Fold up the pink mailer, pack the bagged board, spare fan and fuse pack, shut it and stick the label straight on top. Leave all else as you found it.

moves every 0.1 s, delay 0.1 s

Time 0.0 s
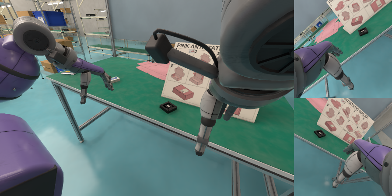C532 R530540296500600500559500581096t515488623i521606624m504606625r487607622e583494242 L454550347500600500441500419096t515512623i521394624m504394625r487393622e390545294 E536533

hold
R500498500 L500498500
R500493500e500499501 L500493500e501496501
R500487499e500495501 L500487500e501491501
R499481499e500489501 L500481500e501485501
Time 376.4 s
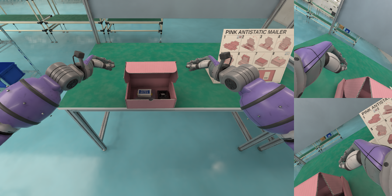C549 R548577372426547548555500584000t515541625i521551626m505550626r487551622e601570261 L457577374576547545551500414000t515459624i522449626m504451625r488449622e395566267 E500550

R477510487500498500500 L525508481500498500500
R480506490 L522506485
R483504494500499500500 L519504491
R487502496 L515502495
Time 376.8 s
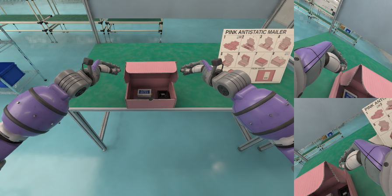C549 R541580368425547547553500585000t515541625i521551626m505550626r487551622e598575259 L466579367575547547553500415000t515459624i522449626m504451625r488449622e399573265 E500550

R490501497 L512501497
R491501497 L510502497
R491501497t501505498i499496498m500499499 L509502497t501495498i499505498
R491502498t502508497i499494497m500498498 L509502498500500500500t501492497i499507497m501502498
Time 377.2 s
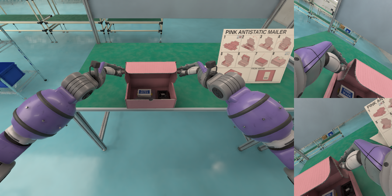C549 R536580366425547547553500585000t514542624i521551626m505550626r487551622e596577259 L470580366575547547553500415000t515458624i522449626m504451625r488449622e402575265 E500550

R492502498t502510496i499492497m500497498 L508502498t502491497i499508497
R493502498t502506498i500494498m500498499 L507502498t501495498i499506498m500502499
R495501499t501501499i500496499m500499500 L506502499t501497500i499504499m500501500
Rt501505498i500494498m500498499 Lt501493497i499507497m500502499
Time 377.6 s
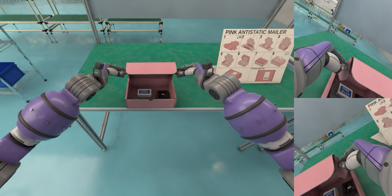C549 R534581365425547547553499585000t515544623i521552626m504550625r487551622e594579259 L473580365574547547554500416000t515457623i521448626m504450625r488449622e403577265 E500550

Rt501510497i499491497m500497499 Lt502491497i499508497m500503499
hold
hold
Rt501507497i499492497
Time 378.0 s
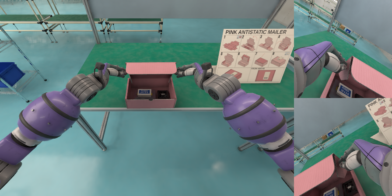C549 R533581365425547547553500585000t515544624i522552626m504550625r487551622e594579259 L473581365574547547554500416000t515457623i521448626m504451625r488449622e404577265 E500550

Rt501506497i499493497
hold
Rt501502499i499495498m500499499
Rt501501500i500496499 Lt501495498i500507497m500501499
R497501500 Lt501499500i500504499m500500499
R497503497 L503503497
R497505494t501503499i499495498 L503505494
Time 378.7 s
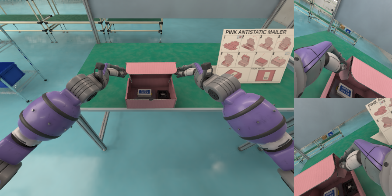C549 R533581365425547547553500585000t515542624i521553626m504550625r487551622e594579259 L473581365574547547554500416000t515457624i521448626m504451625r488449622e404577265 E500550

R498508491 L502509491
R498510490 L502510490t501495498i499506498m501501500
R499513489 L502513489t502491496i499508496m501503499
R499513489t501504499i500495499 L501512489i499508497
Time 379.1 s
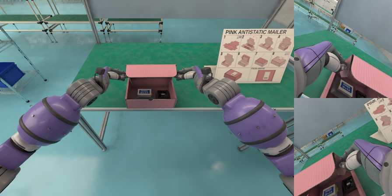C549 R533584362425547547553500585000t515543624i521552626m504550625r487551622e594580256 L474584362575547547553500415000t514457624i521448626m504450625r488449622e403579262 E500550

R500514490t501508497i500493497m500498499e503502490 L501513490t502491497
R500513491t501510497i499491497m500497499 L500513491
R500512493i499492497 L501513493
R499510495t502509497 L501510495
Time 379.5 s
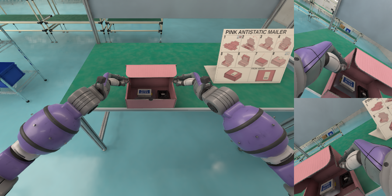C549 R533589358425547547553500585000t514544623i522551626m504550625r487551622e595582252 L474588357575547547553500415000t514457623i521448626m504450625r488449622e403581258 E500550

R500505498t502507498i499493498m500498499 L500506497
R500503499 L500503499
Rt501501500i499497499m501500500
Rt501501500i500497499
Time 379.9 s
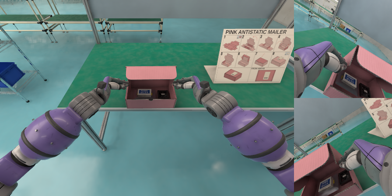C549 R533592356425547547553500585000t514543624i521552626m504549625r487551622e595583250 L474591356575547547553500415000t514457623i521448626m504450625r488449622e403582256 E500550

Rt501500499 Lt501499500i500503499m500501500
Rt500501499i500497499
Rt500502499 Lt501499499
R499500500t500503499i500496498m499499499 Li500503499
hold
Rt501504499
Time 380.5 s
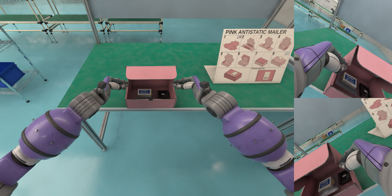C549 R533592356425547547553500585000t515542624i521552626m504550625r487551622e595583250 L474591356575547547553500415000t515458624i521448626m504451625r488449622e403582256 E500550

Ri499496499
hold
R501500501t501503499 L499500500
R504500501 L496500500
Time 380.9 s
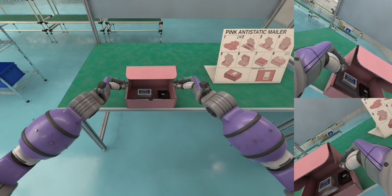C549 R533592356425547547553500585000t515543624i521552626m504550625r487551622e595583250 L474591356575547547553500415000t515458623i521448626m504451625r488449622e403582256 E500550

R508499500t501503499i500497499 L492500500
R511499499 L489499499
R513497496 L487497496i500505498m500502499r500505500e487491495
R516495492i499496499m501497500r500496500 L484495492e484489491
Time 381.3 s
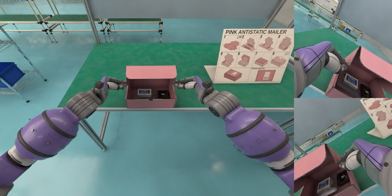C549 R535591356425547546553500585000t515542624i522552626m504550625r487551622e597581249 L471591356575547547553500415000t515459623i521449626m504451625r488449622e401581255 E500550

R514494491i499497499m501499500r501500500 L486495491i500502499m500500499r500500499e486490491
Rr500501500 L492496494e492494494
R502499499t500502499i500497499m500500499 Le497498498
Rt500503499r500501500
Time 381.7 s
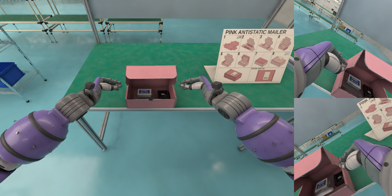C549 R540590354425547547553500585000t515542624i521552626m504549625r488550622e601578246 L466589353575547547553500415000t515459623i522449626m504451624r488451621e396578252 E500550

hold
R501493500500498497500t500501499i500500499m500502500r500502500 L497501507498501500500t500499500i500501500m500499501r500498501
R502478500499495491500t500489501i501511501m500511501r499513501 L492503520493502499500t500504500i500496500m500494501r500494501
R504463501497492485500t500474501i502525501m500523502r500524501 L486505534488504497500t500510501i500487502m500490501r500488501
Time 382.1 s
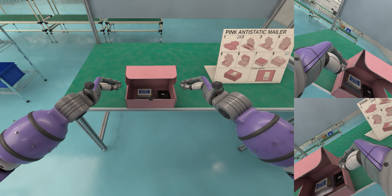C549 R540589353425548546552499586000t514542624i522552626m504550625r488551622e602577246 L466590354575547546553499415000t515459623i522448626m504450625r488449621e396577253 E500550

R504453501496489480500t500470500i500524500m500524500r500526500 L482506545485505496500t500512501i500486501m500487500r500489500
R501450501496487477500t500479500i499520499r501516499 L483508551482506496500i499491499r500492500
R493458502496487477500t501491500i498510499m500512499r500510499 L492512552481506496500
R485469504496488478500 L501513550482506496500
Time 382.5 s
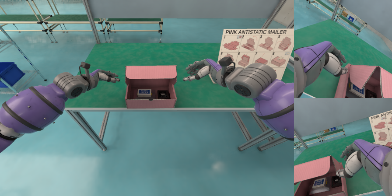C549 R542572353435568533538491592047t514514624i522577626m504575625r487578622e610561257 L460593370580551531546479414018t515470624i521436626m504437625r488437622e396566269 E500550

R476481506497488480500 L509514545484506496500
R470490507497489481500 L513514540485505497500
R465495508497489481500 L524512530487504498500
R461495509496488479500 L538507523490503498500
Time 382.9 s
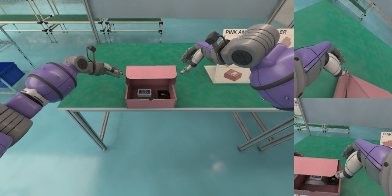C549 R534564355454586520519488597056t515511625i521582626m504582625r487583622e603555273 L463598388585551511537456418020t515471624i521435625m504436625r488436622e413560289 E500550

R458495510496488477500e458481546 L549503514492502499500
R455495511497487476500e454477544 L554500508495501500500
R455499509497488478500e452479537 L547499504497501501500
R452505507497489480500e450483531 L539500502498501500500
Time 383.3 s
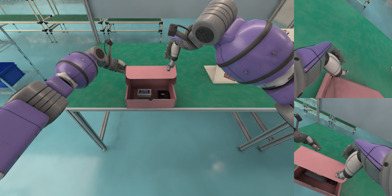C549 R518563359480598509498490600056t515511625i521582626m504582625r487583622e587548292 L480600394587550502533446422020t515471624i521435625m504436625r488436622e433555300 E500550

R458511505498492486500 L525499502
R469517503 L510501501
R482515500
hold
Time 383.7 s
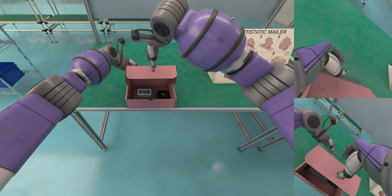C549 R502567361500600504485496599056t515511625i521582626m504582625r487583622e570544301 L492600395587550500532445423021t515471624i521435625m504436625r488436622e441553302 E500550

R498502500
hold
R500500500500500500500 L500500500499500500500
R501504499
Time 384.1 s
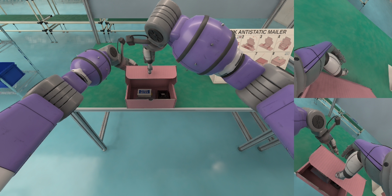C549 R500569361499600504486496599056t515511625i521582626m504582625r487583622e568545301 L492599395587550500532445423021t515471624i521435625m504436625r488436622e441553302 E500550

R501511498
R501516498501500500500
R500514497503500500500
R500514495504500501500
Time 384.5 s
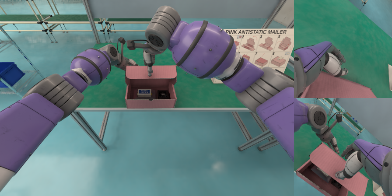C549 R501572360500600505486495599056t515511625i521582626m504582625r487583622e569548301 L492599395587550500532444424021t515471624i521435625m504436625r488436622e442553302 E500550

R500514493506500501500
R501515493507500501500
R501514493508500501500t500500499
R500510495506500501500i500500499
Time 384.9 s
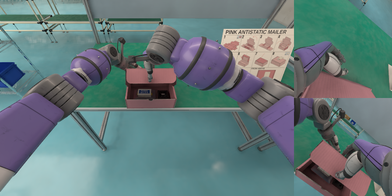C549 R501578358499599513486487598056t515511625i521583626m504582625r487583622e572552298 L492599395587550500532444424021t515471624i521435625m504436625r488436622e442553302 E500550

hold
R500501500t499500500
Ri500499500
hold
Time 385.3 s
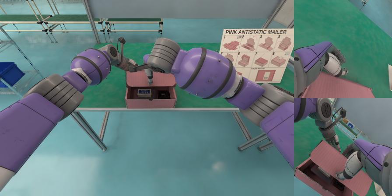C549 R501580357498598518486481597057t515511624i521583625m504582625r487583622e574555296 L492599395587550500532444424021t515471624i521435625m504436625r488436622e442553302 E500550

Rm500501500r500501500
R500504498502500500500t500498500i500502500m500503500r500503500
R500509495504500501500t500497500
R501513493506500501500i500502501 L507502496
R501515493506500501500t500498501e508509492 L516505491
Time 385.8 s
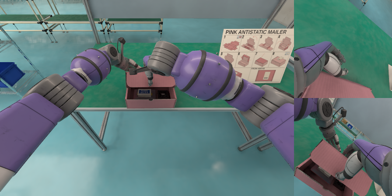C549 R501581356497598521486479597060t515510624i521585625m504584625r487585622e574556295 L492599395587550500532444424021t515471624i521435625m504436625r488436622e442553302 E500550

R501515495505500501500 L521507488
R500514496504500501500 L520507487
R500513498503500500500t500503500i500501500m500499500r500497500 L516505489
R500513499503500500500t500509500i500497500m500498500r500496500 L511504491e494504497
